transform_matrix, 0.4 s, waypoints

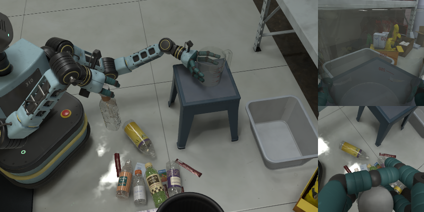R 464 122 626, 4 54 -84, 98 14 14, 0, tips 19 21 109, 19 25 135, -19 18 134, -19 -18 134. L 572 608 374, 99 3 -10, 3 -100 0, 112, tips 18 70 128, 19 -66 131, -19 -60 132, -19 62 132. Camera 1076 -372 1477, -40 48 -78, 80 59 -4
right matrix: -0.193 0.981 0.038 0.464 0.828 0.142 0.543 0.122 0.527 0.136 -0.839 0.626; gripper: 0.000; thumb: 0.019 0.021 0.109; index: 0.019 0.025 0.135; middle: -0.019 0.018 0.134; ring: -0.019 -0.018 0.134
left matrix: 0.100 0.032 0.994 0.572 0.004 -0.999 0.031 0.608 0.995 0.001 -0.100 0.374; gripper: 0.112; thumb: 0.018 0.070 0.128; index: 0.019 -0.066 0.131; middle: -0.019 -0.060 0.132; ring: -0.019 0.062 0.132

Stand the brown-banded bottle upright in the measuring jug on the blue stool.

right thumb: 0.019 0.025 0.104; index: 0.019 0.009 0.132; middle: -0.019 0.007 0.131; ring: -0.019 -0.008 0.131
left matrix: 0.095 0.032 0.995 0.571 -0.001 -0.999 0.032 0.604 0.996 -0.004 -0.095 0.380; gripper: 0.099; thumb: 0.018 0.037 0.134; index: 0.019 -0.009 0.132; middle: -0.019 -0.002 0.126; ring: -0.019 0.004 0.129
